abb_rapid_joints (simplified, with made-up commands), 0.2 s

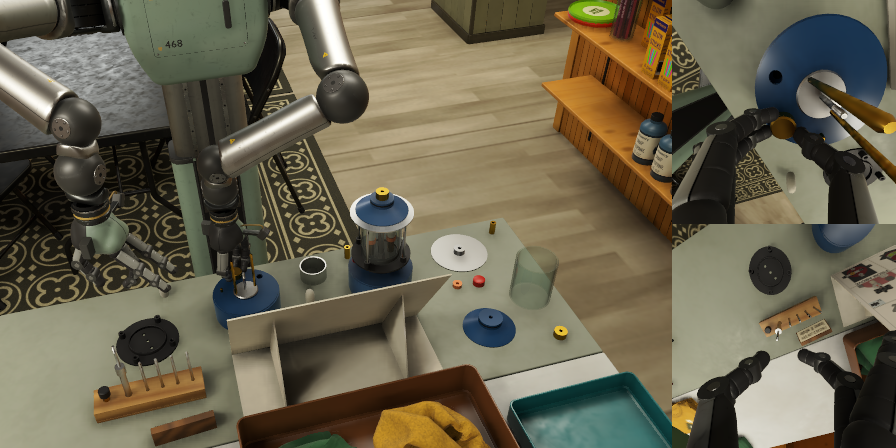R joints 112 35 -125 96 -67 15 79, 563 -240 310, 0 -1 -100, 35 94 -1, 32, tips 0 -26 145, 23 103 129, 0 24 146, -23 103 129. L joints 74 4 -117 100 -64 -20 -23, 347 -22 84, 0 -1 -100, 89 -46 1, 22, tips 0 19 144, 23 -15 146, 0 -21 146, -23 -92 138. Torso joints 903. Base. Camera 1524 -75 1146, -75 19 -63, 26 96 -2
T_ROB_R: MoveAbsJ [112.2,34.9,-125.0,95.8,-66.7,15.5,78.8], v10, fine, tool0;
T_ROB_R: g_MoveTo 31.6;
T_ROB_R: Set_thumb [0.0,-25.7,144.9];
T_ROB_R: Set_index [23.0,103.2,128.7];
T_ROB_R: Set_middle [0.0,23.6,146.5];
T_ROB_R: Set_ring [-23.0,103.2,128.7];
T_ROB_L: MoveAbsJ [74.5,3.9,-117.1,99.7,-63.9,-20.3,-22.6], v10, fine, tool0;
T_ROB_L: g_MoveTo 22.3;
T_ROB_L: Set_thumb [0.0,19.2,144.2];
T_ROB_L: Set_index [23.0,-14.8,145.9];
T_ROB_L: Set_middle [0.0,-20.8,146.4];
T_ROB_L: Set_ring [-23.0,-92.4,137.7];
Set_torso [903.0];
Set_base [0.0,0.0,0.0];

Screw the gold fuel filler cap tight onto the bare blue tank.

T_ROB_R: g_MoveTo 31.7;
T_ROB_R: Set_thumb [0.0,-25.4,145.4];
T_ROB_R: Set_index [23.0,103.3,128.9];
T_ROB_R: Set_middle [0.0,23.7,146.4];
T_ROB_R: Set_ring [-23.0,103.3,128.9];
T_ROB_L: MoveAbsJ [75.4,3.5,-118.3,100.2,-62.9,-19.9,-29.3], v30, fine, tool0;
T_ROB_L: g_MoveTo 7.3;
T_ROB_L: Set_thumb [0.0,10.4,141.9];
T_ROB_L: Set_index [23.0,-9.3,144.4];
T_ROB_L: Set_middle [0.0,-12.4,143.9];
T_ROB_L: Set_ring [-23.0,-88.9,140.0];
